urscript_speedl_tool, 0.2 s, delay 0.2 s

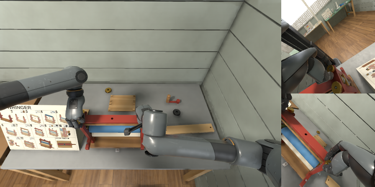R 5 567 294, 0 100 0, -21 0 98, 15, tips 18 31 123, 25 59 124, 6 67 125, -14 43 56. L -284 566 298, 0 100 0, -4 0 100, 19, tips 16 -28 123, 25 -67 126, 6 -59 125, -14 -43 57. Base. Head 0 50. Camera 851, 0 77 64, 100 0 0

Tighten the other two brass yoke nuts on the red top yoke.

speedl(in_tool([0.000, 0.000, 0.000, 0.00, 0.00, 0.00]), a=5) # right
rq_move(167) # right
set_thumb([-0.005, -0.043, 0.000]) # right
set_index([0.005, 0.065, 0.001]) # right
set_middle([0.000, 0.036, -0.005]) # right
set_ring([-0.001, -0.004, 0.024]) # right
speedl(in_tool([0.000, 0.000, 0.000, 0.00, 0.00, 0.00]), a=5) # left
rq_move(163) # left
set_thumb([0.007, 0.044, 0.001]) # left
set_index([0.006, -0.034, 0.000]) # left
set_middle([0.000, -0.052, 0.000]) # left
set_ring([0.000, 0.005, 0.025]) # left
set_base([0.000, 0.000, 0.00])
set_head([0.00, 0.00])
